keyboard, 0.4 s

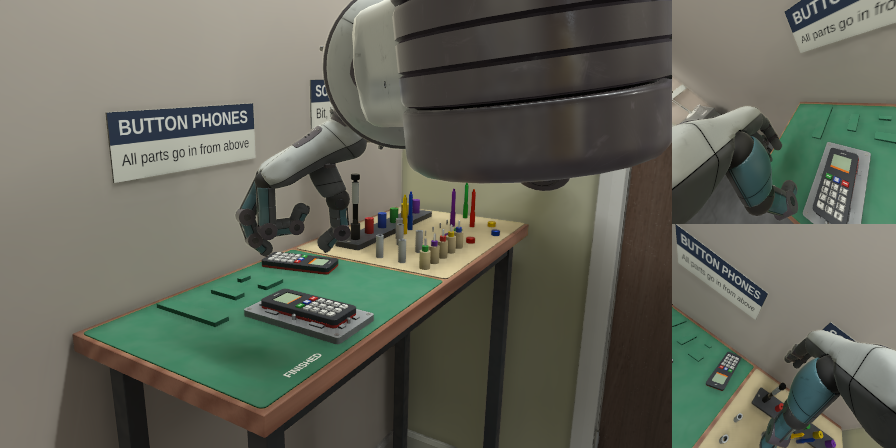R 80 87 1081, 0 100 0, -87 0 49, 119, tips 21 -14 152, 30 130 154, 6 130 155. L -54 215 703, -1 100 3, 96 1 26, 37, tips 23 -19 142, 23 -98 144, 9 -54 92. Camera 1146, 0 25 97, 100 1 0

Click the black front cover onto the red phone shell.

L> a2 r6 s6 k2 e3
